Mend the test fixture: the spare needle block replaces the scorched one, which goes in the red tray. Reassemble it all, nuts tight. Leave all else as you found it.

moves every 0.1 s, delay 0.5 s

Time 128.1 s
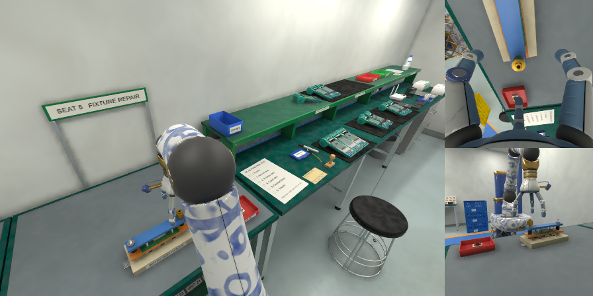C533 R459647372500600500510500599136t500424648i566538648m434538648e490551304

Rt500501500
Ri495497502m505497502
Ri495497502m505497502
Rt500501501i495497502m505497502
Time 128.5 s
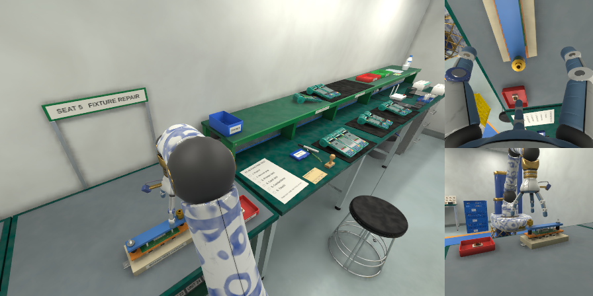C533 R459647372500600500510500599142t500418647i571541646m429541646e490551304

Ri495497502m505497502
Rt500501500i495497501m505497501
Rt500500499i495497501m505497501
Ri495497501m505497501
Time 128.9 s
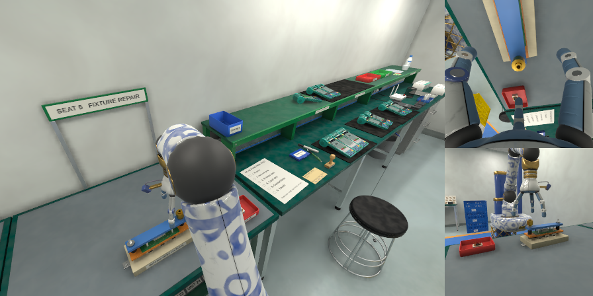C533 R459647372500600500510500599138t500419646i565538649m435538649e490551304

Rt500502500i495497501m505497501
Rt500504501i495497501m505497501
Ri495497501m505497501
R499501501500500495500t500504501i495497501m505497501
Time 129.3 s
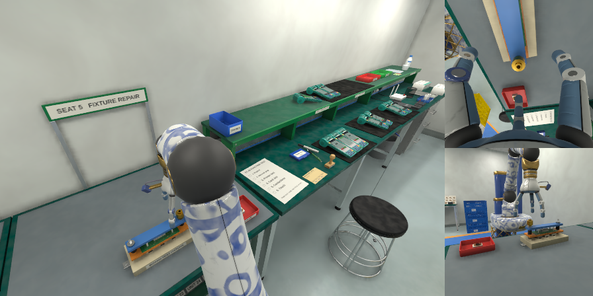C533 R459647372500600500510500599129t500420647i559534651m441534651e490551304

R498501501499500489500t500504501i495497501m505497501
R497502502498500481500i495497501m505497501
R497503503498500475500t500503501i495497501m505497501
R496504505498500472500i495497500m505497500
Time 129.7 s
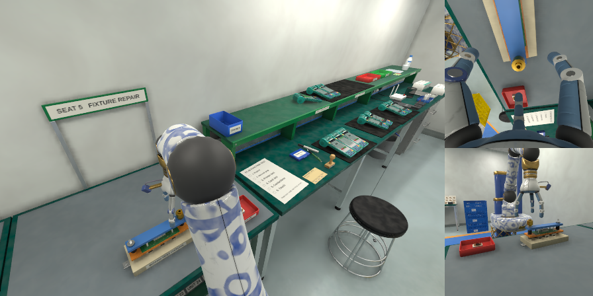C533 R459647372500600500510500599118t500422647i554531652m446531652e490551304

R496504504498500471500t500502500i495497500m505497500
R496504504498500471500i495497500m505497500
R496505504498500471500i495497500m505497500
R497506504498500470500t500502500i495497500m505497500
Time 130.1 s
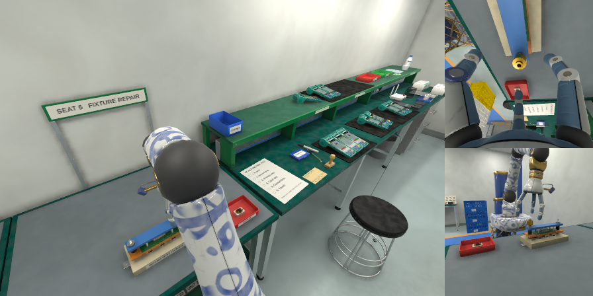C533 R459648373520598498510500599107t500426648i548528653m452528653e484555307

R498506503497500470500i495497500m505497500
R498506503497501471500t500503500i495497500m505497500
R498506504498500471500t500503500i495497500m505497500
R499505503498500475500t500503500i495497500m505497500
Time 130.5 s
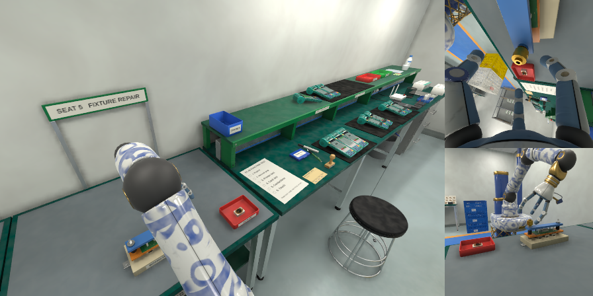C533 R459649375559581494510500599097t500429648i543525653m457524653e467568314

R500504502498500481500t500503500i495497499m505497499e479546498
R501502501499500489500t500503500i495497499m505497499e482531491
Rt500503500i495497499m505497499
R500500500t500503500i495497499m505497499
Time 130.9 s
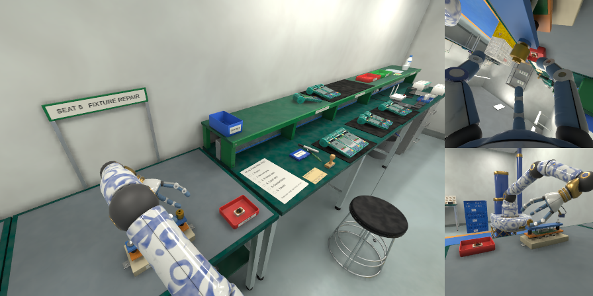C533 R459650376587549491511500599087t500431648i537521653m463521653e452589320

Rt500503500i495497499m505497499
Rt500503500i495497499m505497499
R501500500t500503500i495497499m505497499
R501502500i495497499m505497499
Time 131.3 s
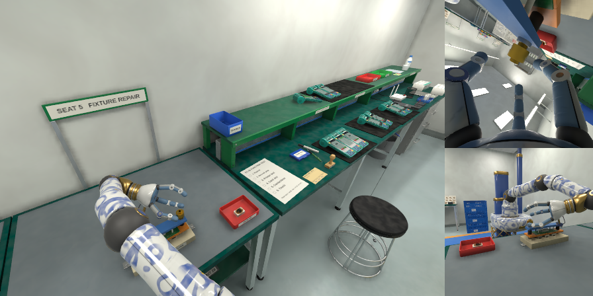C533 R459651377596527490510499599075t500435648i531518652m469518652e444608320

R500504501t500502500i495497499m505497499
R500507501t500502499i495497498m505497498
R501509501i495497498m505497498
R501509500t500502499i495497498m505497498
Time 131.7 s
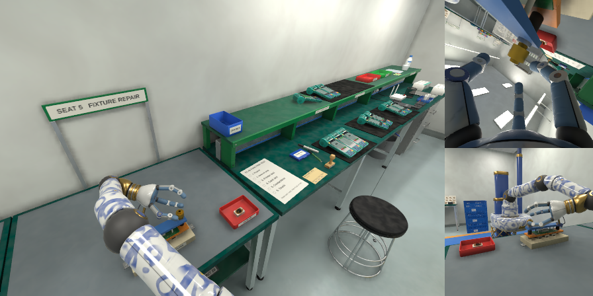C533 R458651377596527490510499599064t500438648i526515651m474515651e443609320

R500507500t500503500i496498499m504498499
R500506500t500504500i496498499m504498499
R500506500i496498499m504498499
R500505500t500502499i496498499m504498499
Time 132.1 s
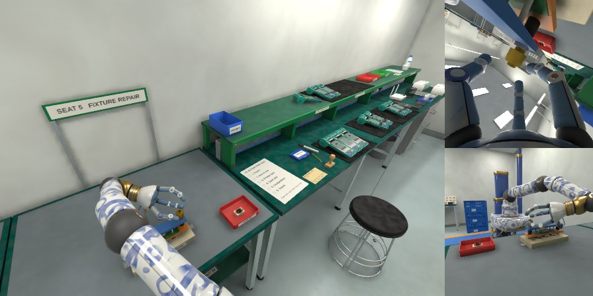C533 R459653377596527490510499599054t500441648i520511650m480511650e443610321

R500504500i496498499m504498499
Ri497498499m504498499
R500501500
hold
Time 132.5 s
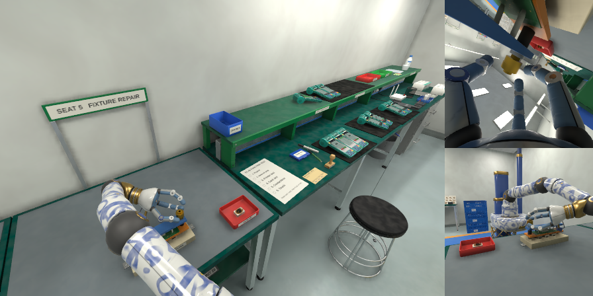C533 R459656377596527490510499599044t500445647i515509648m485509648e443612321

hold
Rt500502501i498499500m502499500
R500499499t500506501i495497500m505497500
Rt500505500
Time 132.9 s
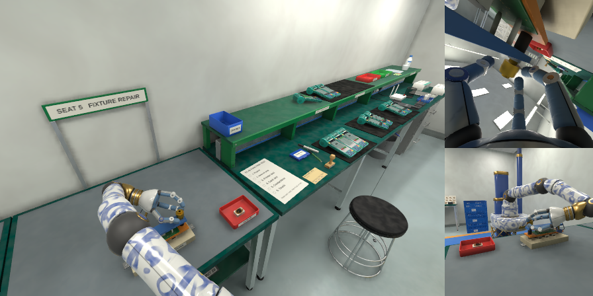C533 R459658377596527490510499599037t500446646i511507647m489506647e443613321

Rt500505500i495497500m505497500
R500500500t500505499i496498499
Rt500505500i496498499
Rt500505500
Rt500505500
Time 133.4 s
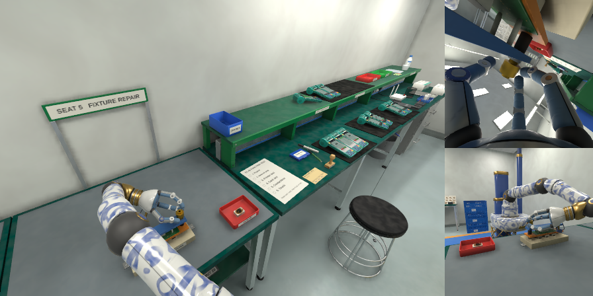C533 R459658377596527490510499599030t500449647i509505647m492504647e443613321

Rt500505500
Rt500505500
Rt500505500
R500500500t500501499i495498497m506498497
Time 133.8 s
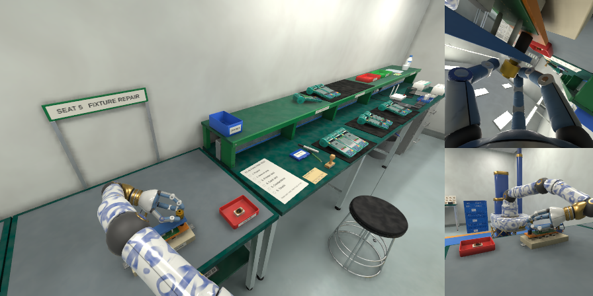C533 R458658377596527490510499599023t500455647i507503648m494503648e443613321

Rt500504499i490496495m510495495
Rt500507498i487493492m514493492
hold
Rt500508498
Ri487495493
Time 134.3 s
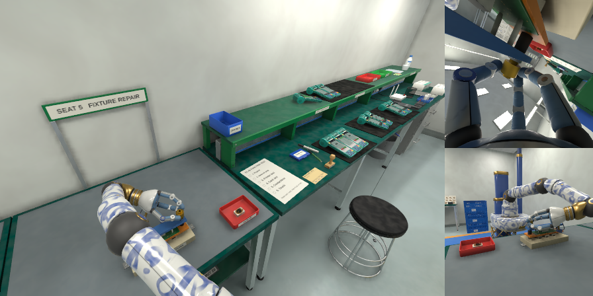C533 R458658377596527490510499599019t500461647i507503648m494503648e443613321

hold
Rt500507499
hold
hold
R500498500
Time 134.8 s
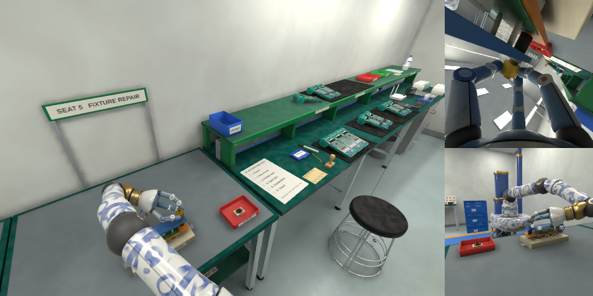C533 R458658377596527490510499599017t500462646i506501647m495501648e443613321

R500497500
R500495500
R500493500
R500488500
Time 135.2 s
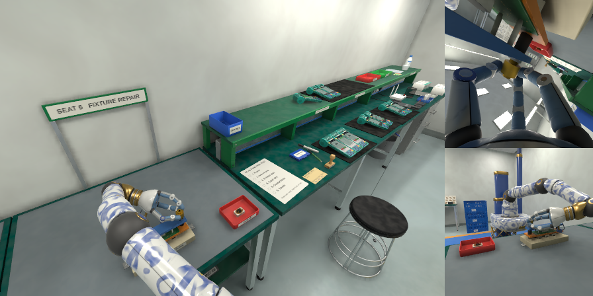C533 R458658377596527490510499599017t500462646i506501647m495501648e443613321

R499485500499499502500
R495488501499497513500
R489493502499495525500
R487494502499495531500
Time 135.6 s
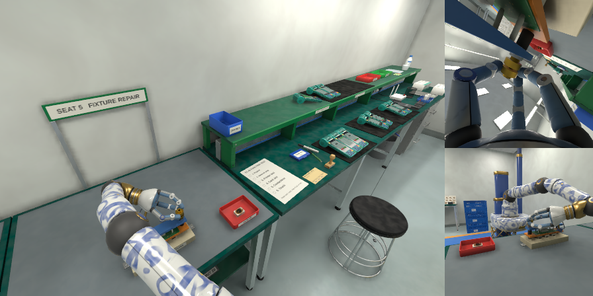C533 R458656377596527490510499599017t500462646i506501648m495501648e443612321

R486495503498494533500
R486496504498494533500
R487496503498494533500
R488496503499494533500
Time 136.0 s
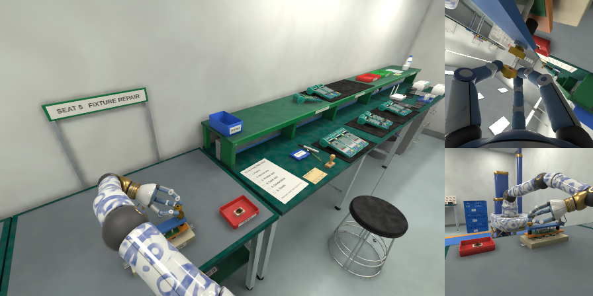C533 R457652377592539493507502600017t500462646i506501648m495501648e444605319

R488496504499494533500
R488497504498494532500
R487499504497494532500
R483504505496493530500
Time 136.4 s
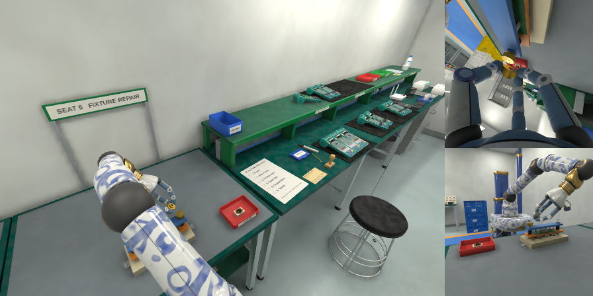C533 R450652379564577498497505600017t500462646i506501648m495501648e452584316

R477510507495492528500
R471517509494491525500
R469521509493490523500
R467522510492489523500
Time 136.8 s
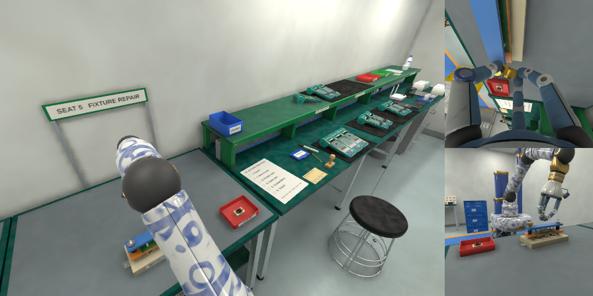C533 R443652380521598501486502599017t500462646i506501648m495501648e467567313

R467523510492489523500
R469526509492490523500
R473528508492491523500
R485535506491495524500
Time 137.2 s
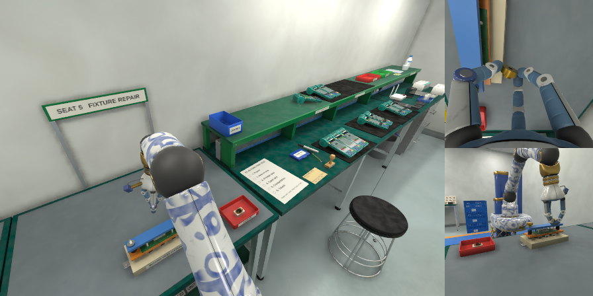C533 R431657383482598493474502597017t500462646i506501648m495501648e477565319

R497539503490498522500
R502530501493500514500
R501518500497500506500
R500509498
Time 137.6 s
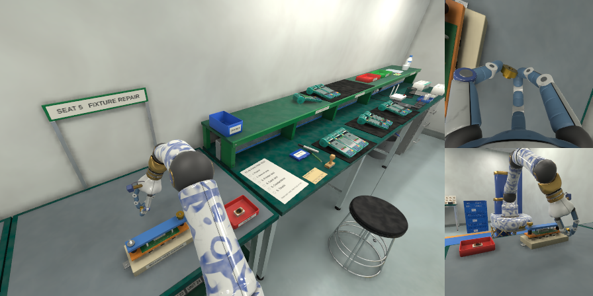C533 R416666387453586478459501591017t500462646i506501647m495501648e481577333

R501506499
hold
R500501500
hold
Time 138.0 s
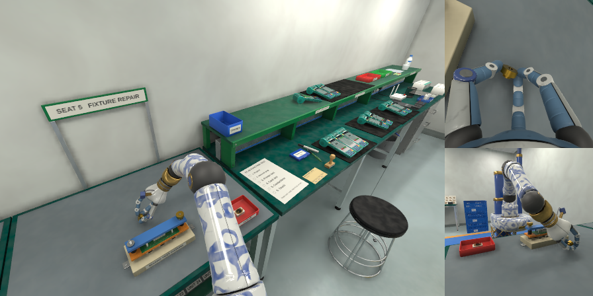C533 R413679388434569469457500590017t500462646i506501647m495501648e488593346

hold
hold
R500502500
R500504500
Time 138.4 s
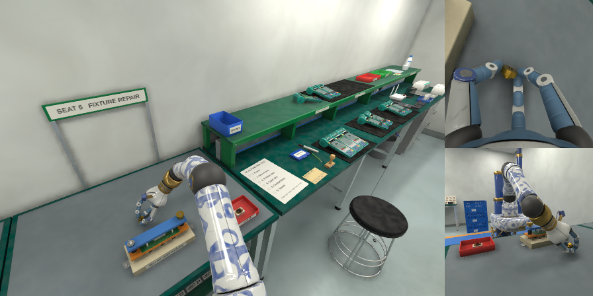C533 R413681388434568468457500590017t500462646i506501647m495501648e488595347

R500504500
R501503500
R501503500
R500504500
R500500500
R500499500
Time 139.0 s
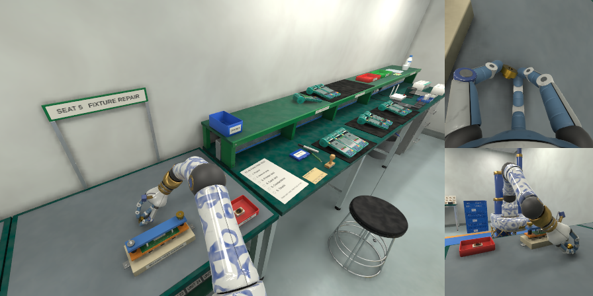C533 R413682388434568468457500590017t500462646i506501647m495501648e488596347

hold
hold
hold
hold
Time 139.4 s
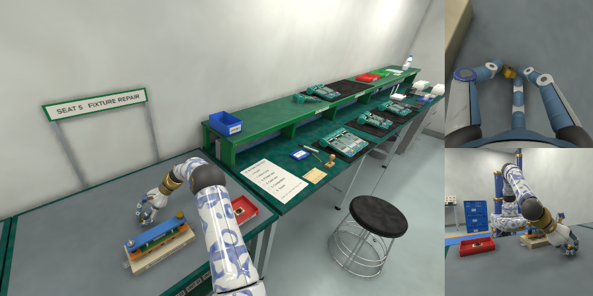C533 R413683388434568468457500590017t500462646i506501648m495501647e488597348

Rt500494500
Rt500492500
hold
Rt500492501i487496493
Rt500492500
Rt500492500
